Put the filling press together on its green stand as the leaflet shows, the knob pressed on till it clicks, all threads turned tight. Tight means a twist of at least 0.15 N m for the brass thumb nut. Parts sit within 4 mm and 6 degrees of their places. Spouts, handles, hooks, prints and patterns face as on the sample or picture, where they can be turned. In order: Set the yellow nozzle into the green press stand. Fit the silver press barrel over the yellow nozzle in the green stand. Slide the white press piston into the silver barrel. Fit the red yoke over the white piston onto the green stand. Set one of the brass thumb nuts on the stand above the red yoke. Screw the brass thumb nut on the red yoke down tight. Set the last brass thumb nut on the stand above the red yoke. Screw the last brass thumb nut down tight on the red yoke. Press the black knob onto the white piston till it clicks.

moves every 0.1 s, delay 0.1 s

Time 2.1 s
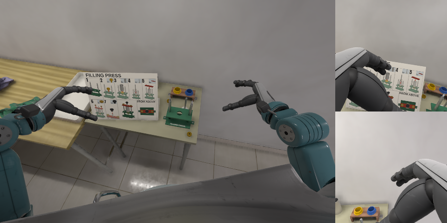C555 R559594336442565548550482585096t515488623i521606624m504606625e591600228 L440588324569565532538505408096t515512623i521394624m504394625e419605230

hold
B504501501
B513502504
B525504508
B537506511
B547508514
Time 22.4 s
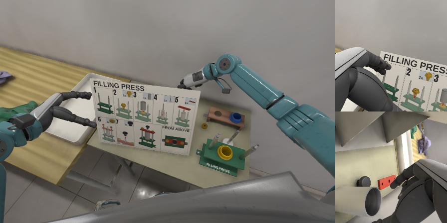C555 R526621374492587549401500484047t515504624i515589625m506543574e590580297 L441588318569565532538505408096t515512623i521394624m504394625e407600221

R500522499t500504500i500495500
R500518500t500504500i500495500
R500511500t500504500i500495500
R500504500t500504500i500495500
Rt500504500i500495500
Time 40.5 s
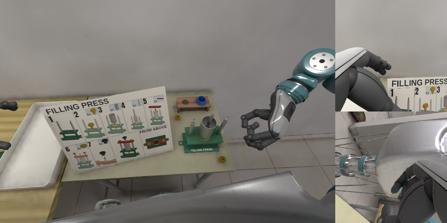C555 R553589298434575508483495402013t517527606i517567608m506543574e631546271 L404573296569565532538505408096t515512623i521394624m504394625e396588199

B504523419
B504523418
B504523419
B504522420
B504522422
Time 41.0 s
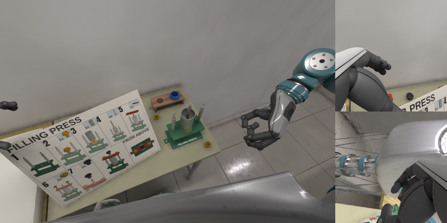C555 R553589298434575508483495402013t517527606i517567608m506543574e631546271 L404573296569565532538505408096t515512623i521394624m504394625e396588199

B504521425
B503520429
B503518434
B503517440
B502515446
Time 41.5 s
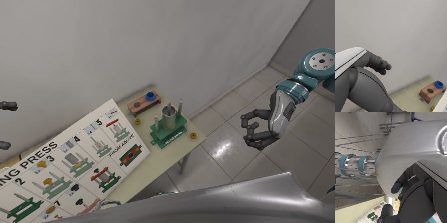C555 R553589298434575508483495402013t517527606i517567608m506543574e631546270 L404573296569565532538505408096t515512623i521394624m504394625e395588200

B502513452
B502511460
B501509468
B500507476
B500505483
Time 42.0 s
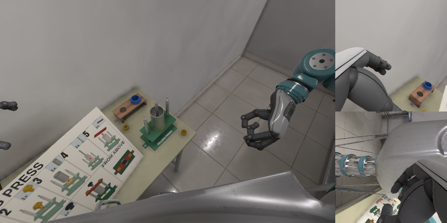C555 R553589298434575507483495402013t517527606i517567608m506543574e632546268 L404573296569565532538505408096t515512623i521394624m504394625e395588201

B500502492
hold
hold
hold
hold
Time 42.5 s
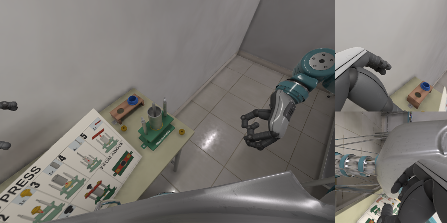C555 R553590298434575507483495402013t517527606i517567608m506543574e631546267 L404573296569565532538505408096t515512623i521394624m504394625e394588202

hold
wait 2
Li499500500m500510500
Li497500500m500534493
Li495500500m501555471
Li495500500m502550457
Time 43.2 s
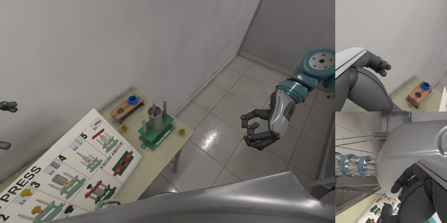C555 R553589298434575507483495402013t517527606i517567608m506543574e631546267 L404573296569565532538505408096t515512623i520394624m504406625e394588202

Lm502529460
hold
hold
Lm500500495
Lm500500496
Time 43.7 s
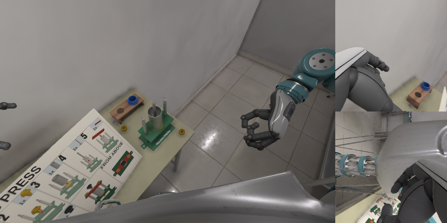C555 R553589298434575507483495402013t517527606i517567608m506543574e631546267 L404573296569565532538505408072t515512623i515395624m506456578e394588202

L498503500500500502500
L493512501499501505500e495492492
L487524501497502510500e490484485
L481535499495504515500e485475480
L475546497494505520500e483469479
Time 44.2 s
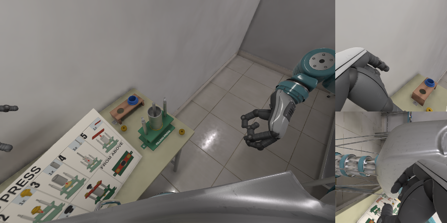C555 R553589298434575507483495402013t517527606i517567608m506543574e631546267 L401578297564570530537506407072t515512623i515395624m506456574e392585199

L471554493493508524500e481463480
L470557488492510526500e481461484
L471556483491512525500e482462490
L475551481492513523500e484466495
L480541482493513519500e487473499
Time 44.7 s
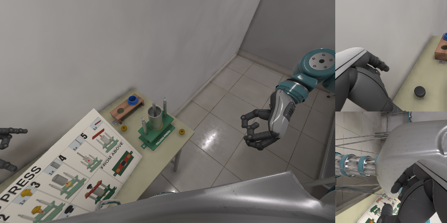C555 R553590298434575507483495402013t517527606i517567608m506543574e631546267 L386606291534593512519505402072t515512623i515395624m506456574e383567191

L486529486495510514500e490479501
L491516492497506508500
hold
hold
hold
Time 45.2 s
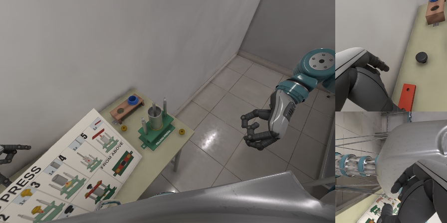C555 R553590298434575507483495402013t517527606i517567608m506543574e631546267 L378620285514599501504500400072t515512623i515395624m506456574e378558191

hold
hold
hold
hold
hold
L500500499
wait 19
L500501500500501501500t500497501i500509502
L499502500499503502500t500491502i500514502
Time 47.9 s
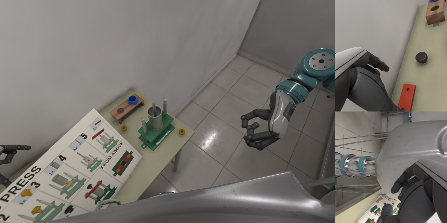C555 R553590298434575507483495402013t517527606i517567608m506543574e631546267 L378620285514599501504500400072t515512623i515395624m506456574e378558191

L497505500499505504500t500489501i500516497
L496509500500507505500t500488500i500512493
L495514500500509506500t500491498i500511486
L493518500499510507500t500491493i501509485
L492520500500510507500t500488486i500504492
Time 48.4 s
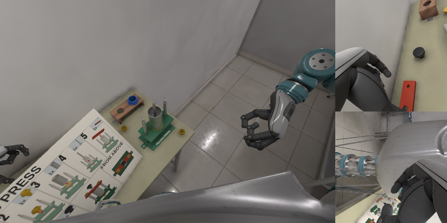C555 R553590298434575507483495402013t517527606i517567608m506543574e631546267 L377623285507600499494499400047t515498624i515416618m506456574e377557193

L492522500500510508500t500489485i500501497
L492522501500510509500t500490497i500506497m500500499
L491522503501510509500t499503502i500501498m501500500
L490521506501509509500t500500498i500499500m500500501e493497516
L489519507501508508500i500498500m500500501e493498517
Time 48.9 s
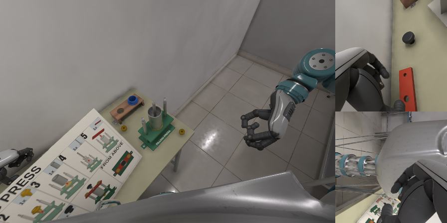C555 R553590298434575507483495402013t517527606i517567608m506543574e631546267 L372635285492600499476497403029t516484614i516425607m506456574e374556198

L491517506501506506500
L494517504501504504500t500499496
L498514502
L500511500
L500507500
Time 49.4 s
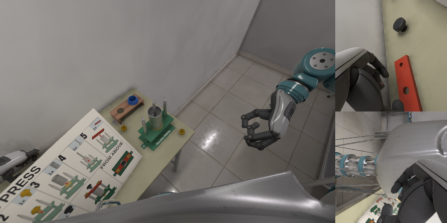C555 R553589298434575507483495402013t517527606i517567608m506543574e632546267 L368643288483598502467496406030t516484607i516423607m506456575e373558204

L500503500
hold
hold
L500508500
L500516500
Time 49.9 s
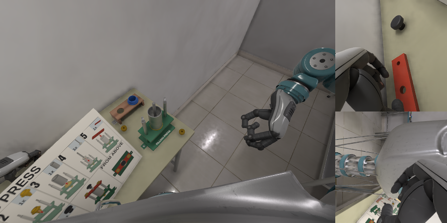C555 R553589298434575507483495402013t517527606i517567608m506543574e631546267 L368645288483598502467496406029t516484607i516423607m506456575e373559205

L500517500
L500512500
L501507500
L501505499500502500500
L503504498500505500500i500498501
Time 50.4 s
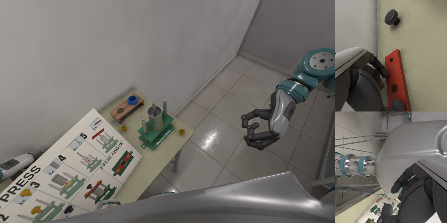C555 R553589298434575507483495402013t517527606i517567608m506543574e631546267 L367651288483598502467497406029t516484607i516424606m506456575e375565206

L504504497499507500500
L505503497499509501500i499497502
L506503497499510500500
L506504497499511500500i499497503
L506504496499511500500
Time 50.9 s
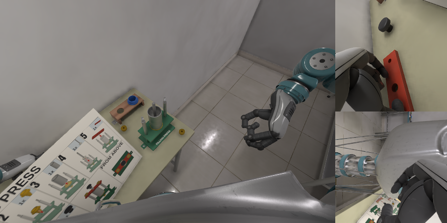C555 R553589298434575507483495402013t517527606i517567608m506543574e631546267 L370651288483598506454497411029t516484607i516423606m506456575e375565206

L506504496498511500500
L507504496498511500500
L507505496499511500500i499498503
L506505496499511500500
L505505496499511501500
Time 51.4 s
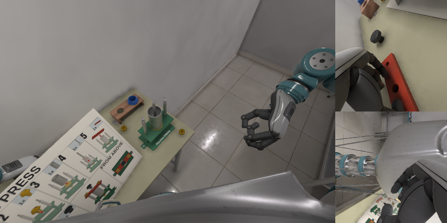C555 R553589298434575507483495402013t517527606i517567608m506543574e631546267 L372651288484598509438498421030t516484607i516422607m506456575e376567206

L506505496498511501500
L506505496498511501500
L506505496498511500500
L506505495499511500500i499497502
L506505495499511500500
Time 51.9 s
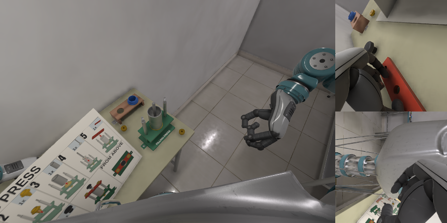C555 R553589298434575507483495402013t517527606i517567608m506543574e631546267 L375651287486598511425497434029t516484607i516423608m506456575e376568208

L506505496499511501500i499496502
L506505496498511501500
L506505496498511501500
L505505496499511501500
L505505497499510501500
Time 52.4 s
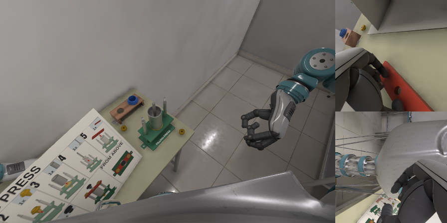C555 R553589298434575507483495402013t517527606i517567608m506543574e631546267 L378651286488598514414497450030t516484607i516422608m506456575e377570210

L504505497499508501500
L503505497
hold
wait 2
L500504498t500501500
L500501498
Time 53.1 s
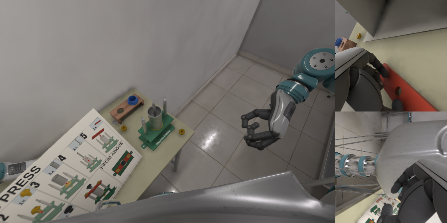C555 R553589298434575507483495402013t517527606i517567608m506543574e631546267 L379651286490598515410497457030t516484607i516422608m506456575e377570211

L500493498498500500500i500497501
L500486499498498500500
L499486501497493499500i500501499e493485499
L499492500495488497500i500502499
L498497500494484496500
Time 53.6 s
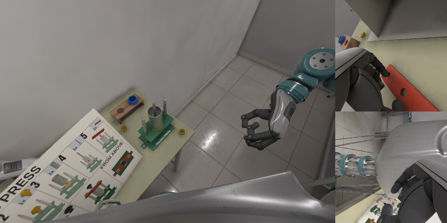C555 R553589298434575507483495402013t517527606i517567608m506543574e631546267 L379646285490599510413496452032t516484607i516420608m506456575e375566210

L498498500494483495500i500502499
L497498500494483495500
L497498500494483494500
L496498499494483494500
L496498499495483494500
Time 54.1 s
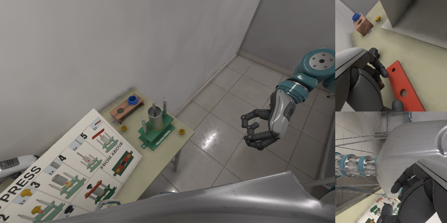C555 R553589298434575507483495402013t517527606i517567608m506543574e631546267 L378645285498600497431497428031t516484607i516422607m506456575e374564210

L496498498496483493500
L496498498496483493500
L496498498496483493500
L496499498496483493500
L496499497497483493500
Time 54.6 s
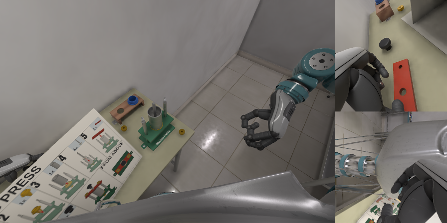C555 R553589298434575507483495402013t517527606i517567608m506543574e631546267 L377644284512599491456497410030t516484607i516422607m506456575e374562208

L496498497498483492500e499494494
L496498497498483492500
L496498497499483492500
L496499496499483492500
L496499496500483492500
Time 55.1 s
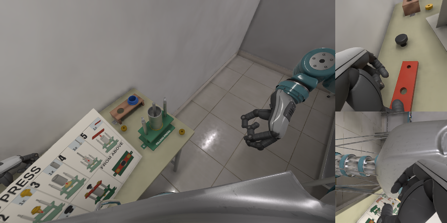C555 R553589298434575507483495402013t517527606i517567608m506543574e632546267 L375643282529596494485498401030t516484607i516422607m506456575e373560205

L496499497500483493500
L497498496500483492500
L497498496501483492500
L496499497502483492500
L496499497502483493500
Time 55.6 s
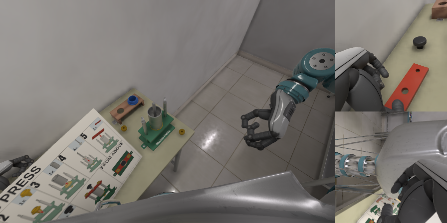C555 R553589298434575507483495402013t517527606i517567608m506543574e631546267 L374642281543590506515499401030t516484607i516422607m506456575e376560199

L496499496502483493500
L497499496503483493500
L498500497504483493500e508503487
L498500497504484493500
L499501498503486494500
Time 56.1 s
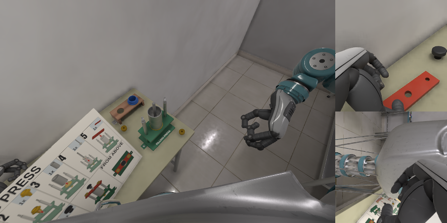C555 R553589298434575507483495402013t517527606i517567608m506543574e631546267 L372641280549583524545500410030t516484607i516422607m506456575e380562192

L503505501502490496500
L506509504502495498500
L505508503
L502504501
hold
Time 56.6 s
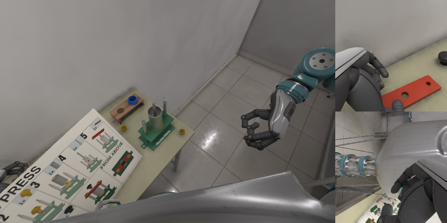C555 R553589298434575507483495402013t517527606i517567608m506543574e631546267 L374644281550580533555500417030t516484607i516422607m506456575e383566189

hold
hold
L504504503
L508509506
L511513507
L511516507
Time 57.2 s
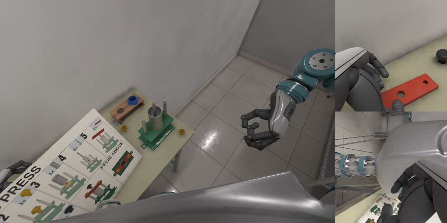C555 R553589298434575507483495402013t517527606i517567608m506543574e631546267 L376646282550580533555500416030t516484607i516422607m506456575e383567190

L509515506
L506513504
hold
L501503500
hold
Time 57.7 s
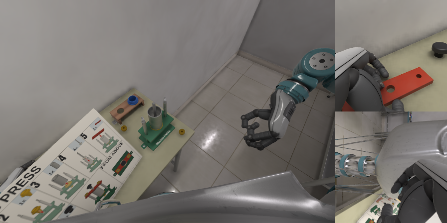C555 R553589298434575507483495402013t517527606i517567608m506543574e631546267 L379652285550580533555500416030t516484607i516422607m506456575e385573193

hold
Lt500498499i500503500
Lt501495499i501505500
hold
Lt501495500i501505500
Li500505500
Li500505500
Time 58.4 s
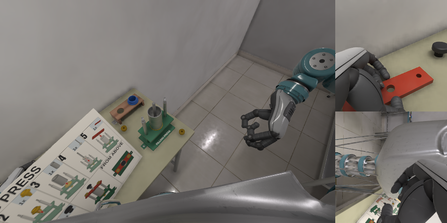C555 R553589298434575507483495402013t517527606i517567608m506543574e631546267 L379652284550580533555500416023t517479606i517428607m506456575e385573193

Lt500502500i499500500
Lt499499499i500503499m500500498
Lt500495499i501506498m500500497
Lt500492498i501508497m500500497
Lt500494499i501505498m500500497
Lt500496499m500500497
Lt500499499i501502499m500500497
Li500502499m500500497
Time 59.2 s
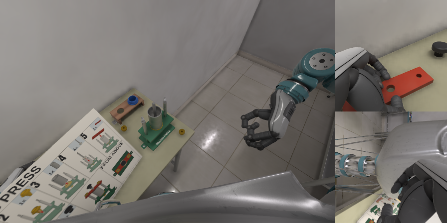C555 R553589298434575507483495402013t517527606i517567608m506543574e631546267 L379652284550580533555500416021t517479607i517430607m506456570e385573193

Lm500500497
Lt500497499i500505499m500500497
Lm500500497
hold
hold
L500491501m500499499
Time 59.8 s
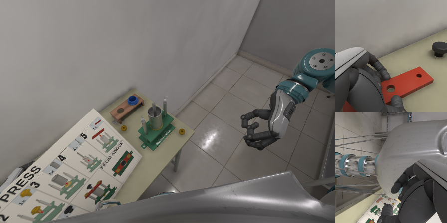C555 R553589298434575507483495402013t517527606i517567608m506543574e631546267 L379652284550580533555500416021t517478606i517429607m506456565e385573193

L501481502500502500500
L506477508500508500500
L512478514500514500500m500500499
L518473521500517500500t500496499i501506498e481481520
L523467525500518500500t499495499i501507498
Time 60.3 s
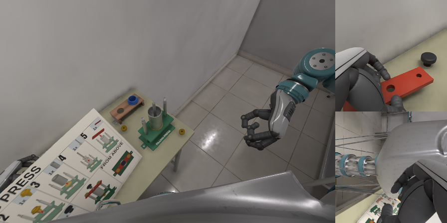C555 R553589298434575507483495402013t517527606i517567608m506543574e631546267 L383643288554580526543500410021t517478606i517429608m506455564e380566195

L525462528500517500500t500494498i502508497
L525459528500515500500t500493498i502509497
L524456527500513500500t500492497
L524455526500511499500
L524454525500508499500m500499499
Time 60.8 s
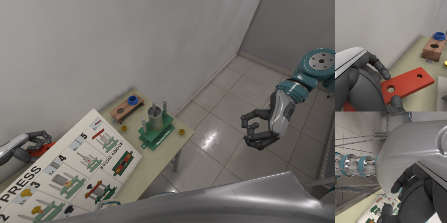C555 R553590298434575507483495402013t517527606i517567608m506543574e631546267 L396622301559580510517500401021t516478607i518430608m506455563e370552208

L523453524500506500500t501492497
L522452522500505500500
L522452522
L522452521
L523451520501500499500
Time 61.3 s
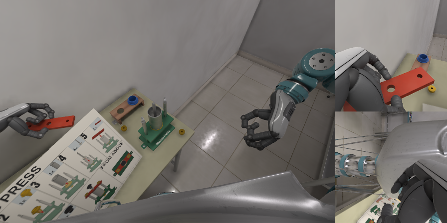C555 R553590298434575507483495402013t517527606i517567608m506543574e631546267 L408598313559580505508500400021t517478607i518430608m506455562e367542217

L523451519
L524451518500499499500
L524451518500497500500
L525451517501495500500
L527451515501494499500
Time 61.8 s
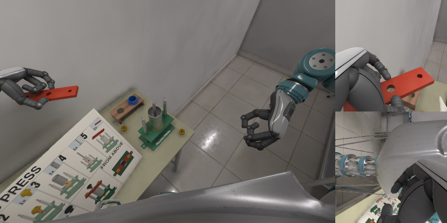C555 R553590298434575507483495402013t517527606i517567608m506543574e632546267 L420573322559580507511500401021t517478607i518430608m506455562e368552227

L529452514500494499500
L531453513500493500500
L534455512500491500500
L537458510501490500500
L541462509501489500500
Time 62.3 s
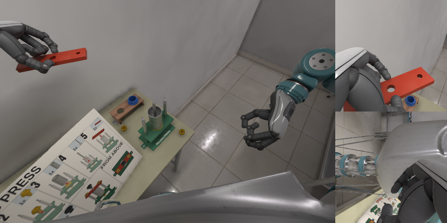C555 R553590298435575507483495402013t517527606i517567608m506543574e631546267 L436549329558580515524500403021t517478607i518430608m506455562e374554250

L546469507500488500500
L551477506500486500500
L554490503500486500500
L555503501501487500500e536479540
L551518499501488499500e529477528
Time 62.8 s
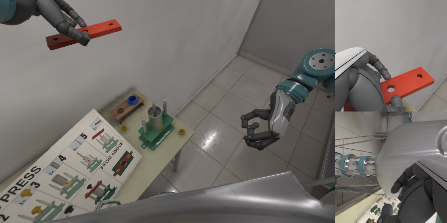C555 R553590298435575507483495402013t517527606i517567608m506543574e631546267 L461538332553580528546501411021t517478607i518430608m506455562e390546278

L546530498500490499500e525480521
L539539497500492499500e527496518
L533546497500493500500e529513516
L526550497500494500500e525524511
L521552498500495500500e521527506
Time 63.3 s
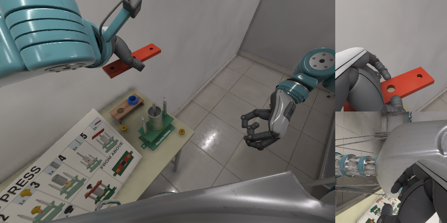C555 R553589298434575507483495402013t517527606i517567608m506543574e631546267 L482556332548580537560501420021t517478607i518430608m506455562e405541290

L516554498500495500500e517530501
L513554498499496500500e514530498
L509552498499496500500e509527496
L506548499500497500500
L503537499500498500500
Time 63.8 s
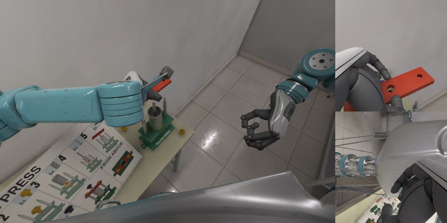C555 R553590298434575507483495402013t517527606i517567608m506543574e631546267 L489584331544580540566501425021t517478607i518430608m506455562e413556291

L501525499
L500512499
hold
hold
hold
L500500500500498500500
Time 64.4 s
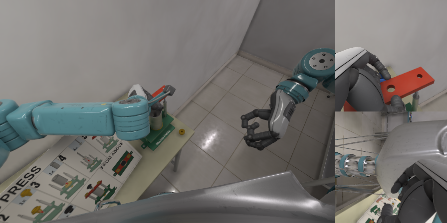C555 R553589298434575507483495402013t517527606i517567608m506543574e631546267 L490593331544580541567501426021t517478607i518430608m506455562e414563289

L501500499499497500500
L501501499498497501500
L501502499
L500506499499499501500
L500511499
